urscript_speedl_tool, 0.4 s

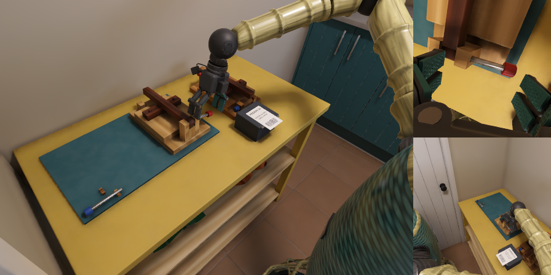R 23 553 673, -18 97 -17, 69 25 68, 108. Base. Camera 670, 3 71 70, 100 -4 0

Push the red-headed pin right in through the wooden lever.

speedl(in_tool([0.001, 0.012, 0.043, 0.11, 0.00, 0.00]), a=5)
rq_move(9)
set_base([0.000, 0.000, 0.000])
